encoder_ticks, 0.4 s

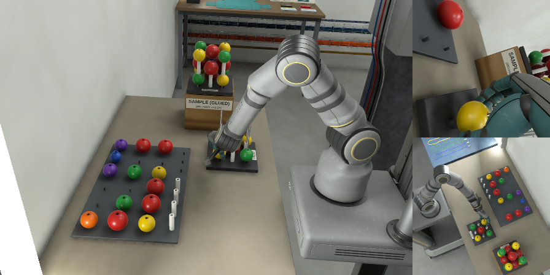R joints -15 35 -29 128 -87 36 127, 384 -227 55, -22 -39 -89, 50 -83 24, 41, tips 13 12 105, 18 65 105, 3 66 105. Torso joints 571. Base. Camera 396 811 747, 3 -85 -53, -100 -6 4
1883,2447,1722,3499,1053,2461,3493,41,13,12,105,18,65,105,3,66,105,571,0,0,2048

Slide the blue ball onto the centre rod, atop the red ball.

1873,2290,1707,3522,1131,2513,3314,49,12,8,105,18,69,105,3,68,105,571,0,0,2048
